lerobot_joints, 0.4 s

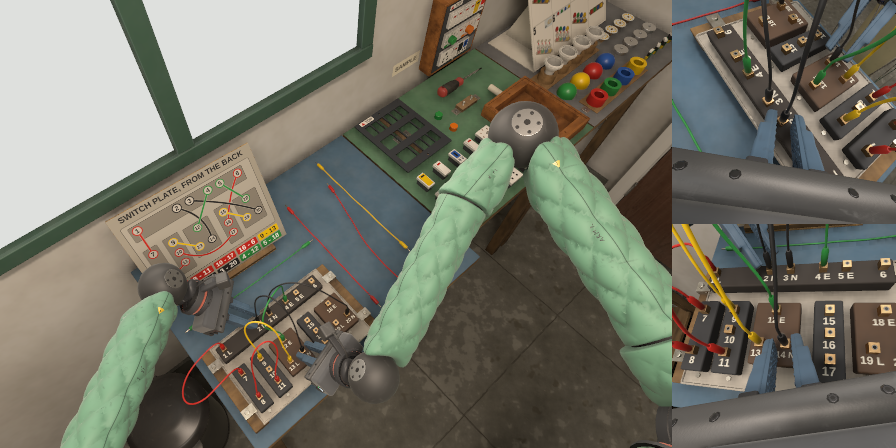R joints 103 19 -114 130 -141 77 109, 627 100 66, 69 18 -70, 26 -97 0, 17. L joints 92 42 -103 90 -42 80 -97, 759 144 67, -51 -50 -70, -70 71 0, 17. Torso joints 580. Base. Camera 394 245 1028, 38 -35 -86, -66 -75 2
{"right_j1.pos": 102.8, "right_j2.pos": 19.3, "right_j3.pos": -113.7, "right_j4.pos": 129.6, "right_j5.pos": -140.5, "right_j6.pos": 76.9, "right_j7.pos": 108.6, "right_grip.pos": 16, "left_j1.pos": 92.4, "left_j2.pos": 42.4, "left_j3.pos": -103.0, "left_j4.pos": 90.0, "left_j5.pos": -42.3, "left_j6.pos": 80.3, "left_j7.pos": -97.0, "left_grip.pos": 16, "t1.pos": 580.4, "forward.pos": 0.0, "left.pos": 0.0, "turn_left.pos": 0.0}

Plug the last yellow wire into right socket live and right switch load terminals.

{"right_j1.pos": 105.9, "right_j2.pos": 20.1, "right_j3.pos": -111.2, "right_j4.pos": 133.6, "right_j5.pos": -135.7, "right_j6.pos": 79.1, "right_j7.pos": 109.1, "right_grip.pos": 16, "left_j1.pos": 94.3, "left_j2.pos": 42.6, "left_j3.pos": -102.0, "left_j4.pos": 86.9, "left_j5.pos": -41.2, "left_j6.pos": 84.6, "left_j7.pos": -97.5, "left_grip.pos": 16, "t1.pos": 579.1, "forward.pos": 0.0, "left.pos": 0.0, "turn_left.pos": 0.0}
